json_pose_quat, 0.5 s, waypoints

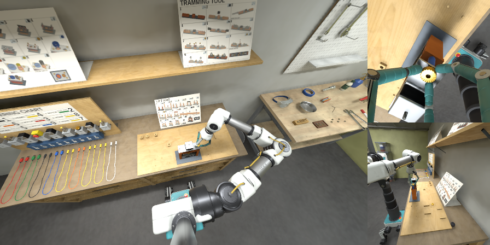R 372 -201 224, 0 24 -97, -100 -2 0, 26, tips 0 -19 200, 17 10 200, -16 10 199. Base. Camera 50 -25 1079, 53 -11 -84, -21 -98 0
{"arm": {"position": [0.372, -0.201, 0.224], "rotation": [0.087, -0.707, 0.696, 0.086], "gripper": 0.026, "thumb": [0.000, -0.019, 0.200], "index": [0.017, 0.010, 0.200], "middle": [-0.016, 0.010, 0.199]}, "base": [0.000, 0.000, 0.000]}

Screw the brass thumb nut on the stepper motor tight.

{"arm": {"position": [0.372, -0.201, 0.223], "rotation": [0.024, -0.189, 0.974, 0.119], "gripper": 0.009, "thumb": [0.000, -0.011, 0.197], "index": [0.007, 0.004, 0.196], "middle": [-0.008, 0.003, 0.196]}}
